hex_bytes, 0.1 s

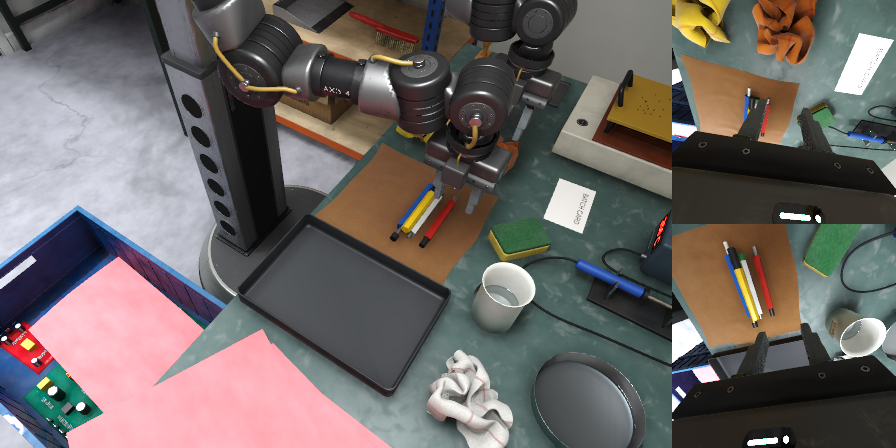R 194 578 501, 5 100 7, 82 0 -57, 46. L 308 577 672, -4 100 -6, 82 0 -57, 46. Base. Camera 741, 0 79 61, 100 0 0

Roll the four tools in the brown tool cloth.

8008008008008008009537F382B8097FA8287F293D800800800
